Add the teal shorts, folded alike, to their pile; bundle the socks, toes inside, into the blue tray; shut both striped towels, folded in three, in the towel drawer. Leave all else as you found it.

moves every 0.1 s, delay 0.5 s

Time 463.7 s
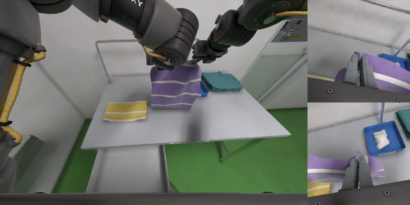C547 R550552367496570571600501505005e607493293 L505554372495547588600500506006e461487299 E500547

hold
hold
hold
hold
hold
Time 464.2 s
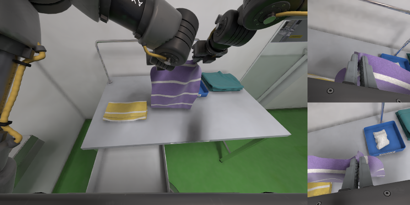C547 R550552367496570571600501505005e607493293 L505554372495547588600500506006e461487299 E500547

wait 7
R502505496498500499500 L498503494498500501500
R503510492497500498500 L499507488496500501500
R503516488495500498500 L500513481494500500500
R504520485493500498500 L501516477492499500500
R504523484492500499500 L501519475491499500500
R504523483492500499500 L501519475491500500500
R504523482492500498500e500502501 L500521475490500500500e500500499
R503523481491500498500e499502501 L500521475489500500500e502497495
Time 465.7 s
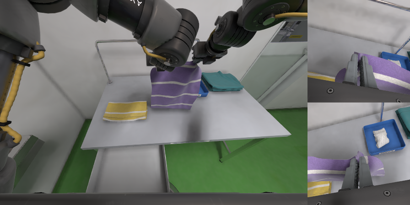C547 R550555365496572569600500505005e607493294 L505556369495550587600500505006e461486299 E500547

R502523480490500498500e500503502 L500522475489499500500e505495493
R503522479490500499500e501505503 L500522475490499500500e504498496
R504523479490500499500e501505504 L501523476490500500500e502502501
R504524479490500499500 L501524477489500500500
R503525479491499498500 L500523478489500500500
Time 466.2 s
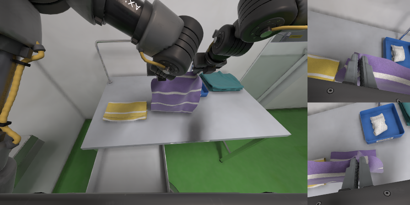C547 R551564358497579561600500505005e608495295 L506564358496561579600500505006e460486299 E500547

R502524479491499498500 L499524478490499500500
R502524478491500498500 L499524477490500500500
R503524477491500499500 L500524477490500500500
R504525477491500499500 L500524478490500500500
R503525477491500499500 L500525479490499500500
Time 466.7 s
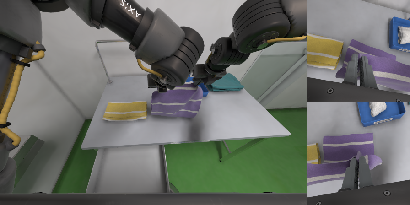C547 R552576348498589546600500505005e608498297 L507576345496574567600500505006e462487299 E500547

R503525478491500499500 L500525479490499500500
R503525477491499498500e499509507 L500525478490500500500e499517513
R503525478491499498500e498509507 L500524479491500500500
R503525478491500498500e498510508 L500524479491500499500
R503525478491500499500e499513508 L499525480491500500500
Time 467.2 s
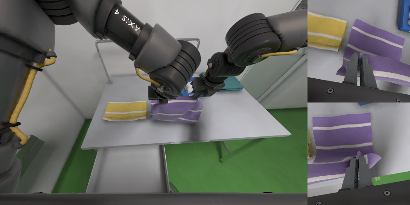C547 R553588337499594534600500505005e609502300 L507587335497584554600500505006e462492303 E500547

R503525479492500499500 L499525480491500500500
R504525480492500499500 L500525480492500500500
R504526480492499499500 L500525480492500500500
R503526480492499499500 L499526481492500500500
R503525481493499499500 L499525482492500500500
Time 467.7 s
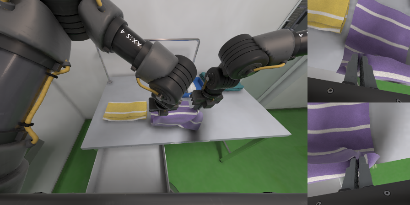C547 R553599327500598520600499505005e608508304 L508599325498592540600500506006e462500309 E500547

R502521484494500499500 L499521485494500501500
R502515488496500499500 L499515489496500501500
R502508493 L499508494
R502503497499499499500
R502500499
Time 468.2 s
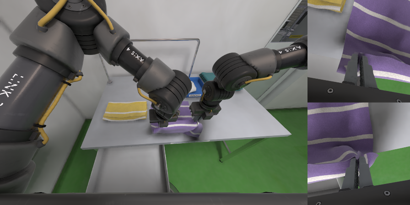C547 R554610319500600508600500505005e608514307 L508610316499596529600500505006e463507313 E500547

L498500500
hold
hold
R502501504501500499500 L498500505501500501500
R502501510503500499500 L499501512503500501500
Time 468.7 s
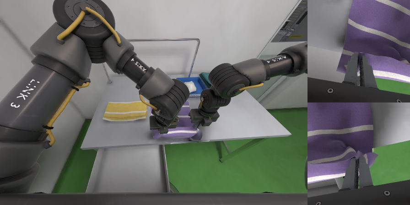C547 R554617314500600502600500505005e608519309 L509617312499597523600500505006e465512315 E500547

R501502517506500499500 L499503519506500501500
R501503521507499500500e497499501 L499504523507500501500
R501505522508499500500e497502502 L498506524508500501500
R501507522509499500500 L498507525508500501500
R500510520509499500500 L498510523509500501500
R500512519509500500500 L497512523509500501500e504519506
R500514518508500500500 L497514521509500501500e504522507
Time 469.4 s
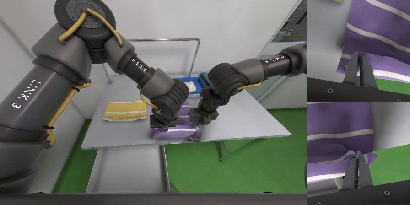C547 R554617319500600507600499505005e608520310 L509617317498596528600500506006e466513315 E500547

R500515518508499500500 L496515521508500501500
R500517517507499499500 L496516519507500501500
R501518516506500499500 L497517518506500501500
R501518514505500500500 L497518516505500501500e502522505
R501519514504499500500 L497519516505500501500e498526507
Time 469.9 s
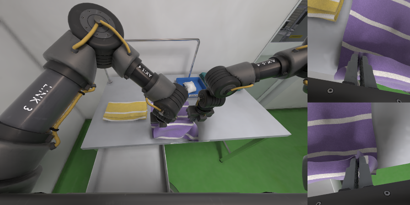C547 R554621328499598519600500505005e607523311 L509621327498592539600500506006e467517316 E500547

R501520512502499499500 L497520514502500501500e494526508
R501521511498500499500 L497521512499500501500e493523507
R501522509495500499500 L497521510496500500500e489524508
R501522507494500499500 L497522508494500500500e485527509
R501519504493499499500 L498518506494500500500e487522507
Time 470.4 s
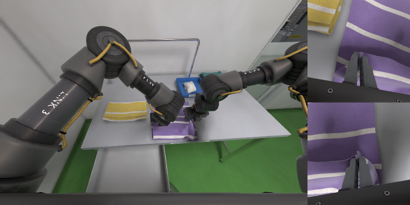C547 R553630337499595530600500505005e606533314 L508630336497587549600500506006e469530319 E500547

R501513502494499499500 L497514504495500500500e491516505
R502507500 L498507501
hold
hold
hold
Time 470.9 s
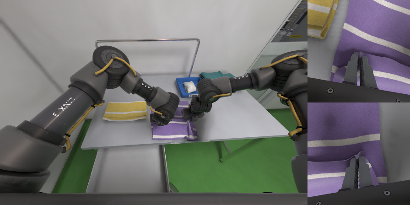C547 R553639341499597526600500505005e605539316 L508639341498589546600500505006e465539322 E500547

R501500500499500499500
hold
hold
R502500499
R502502499 L498501502500499501500
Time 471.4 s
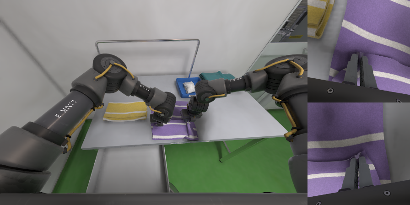C547 R553644342499598521600500506005e604542317 L508644342498591542600500505006e462544324 E500547

R501505500501499499500 L497504505
R501506501 L496505506
R501504500
hold
hold
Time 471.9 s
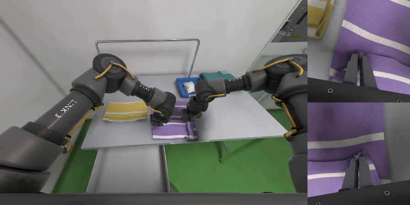C547 R553644342499598520600500505005e604542317 L508644342498591542600500506006e462544323 E500547

L498501501
hold
R502501500
R502502500
hold
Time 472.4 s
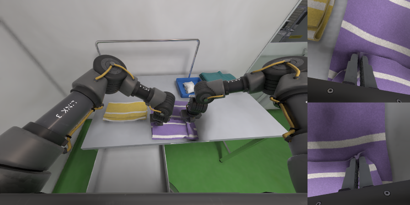C547 R553645342499598521600500506005e603543317 L507645343498591542600500506006e462545324 E500547

R502502500
R502502500 L498502502
hold
L498501501
R502502500500500499510 L497501501500500502506
R503502500500500499508 L496501501
R505502500500499499511 L495501501500500501510
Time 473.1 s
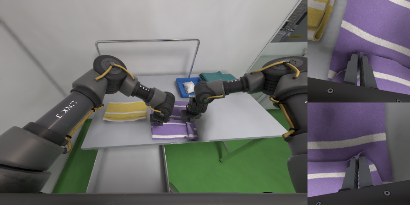C547 R553646342499598521600500506005e603544317 L507645343498591542600500506006e462545324 E500547

R505501500 L495500500
R505501500499500500512 L495501500500500500506
R504501500 L496501500
R504501500500500500506 L496501501500500500506
R505501500 L496501501
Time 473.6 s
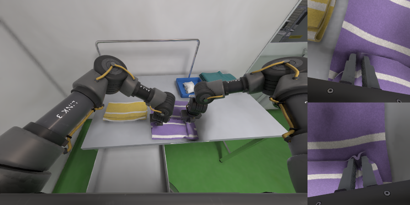C547 R554646342500598521600499506013e604544317 L506645343497591542600501506019e462545324 E500547

R505501500500500500506 L496501501500500500506
R505502500 L495501500
R504502500500500500507 L495501500500500500506
R505501500 L495502500
R504501500500500499506 L496502501500500501506
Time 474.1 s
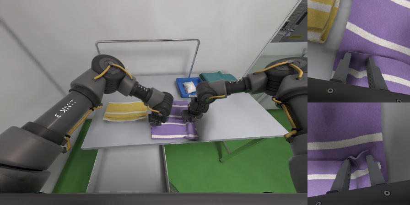C547 R556646342499598521600499506031e606544316 L505645343497591542600500506031e460545324 E500547

R505502500 L495501501
R505502500500500500506 L496501501500500501506
R505502500 L495502500
R504502500 L496502500
R504502500
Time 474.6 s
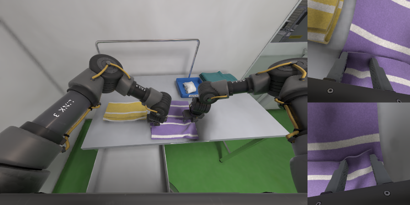C547 R558646343499598521600499506049e608544315 L503645343497591542600500506049e458545325 E500547

hold
hold
hold
R502490500499500499500 L498491500500500500500
R502480500498501499497 L498481500499499499497
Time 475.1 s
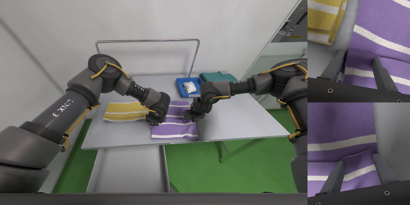C547 R559646343499598522600500506055e609544314 L501645343497591542600501506055e457545325 E500547

R500476501497506501490 L499477501497495497500
R499480501496511503500 L499481502495490495500
R499485505495515504509 L499485506494487494500
R500488509495517505508 L499488510493485493500
R500489513495518505500 L500490514493485493500
R500490515494518505500 L499491516493485493500
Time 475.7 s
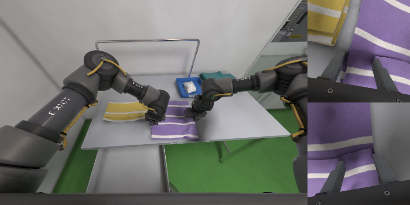C547 R560640343499598519600500503045e610540313 L501640343498591541600499508054e455540325 E500547

R500492517494518505500 L500492518493485493500
R500494518495518506500 L500493519493485492500
R500496519495518505500 L500495520493485492500
R500496519495518505497 L500496521493485493500
R500497518495518505497 L500498520493485493500
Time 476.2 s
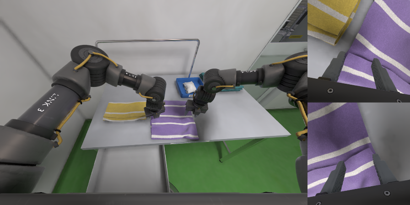C547 R560634347496599512597507475053e610537313 L500634348499595530594490532052e448538326 E500547

R500498517495518506500 L500499518493485493497
R500499516494518506500 L500499517493485492500
R499500515494517505500 L500500516494485492500
R499500515495517505500 L500501516494485492500
R499500515495518505500 L500501516493485493500
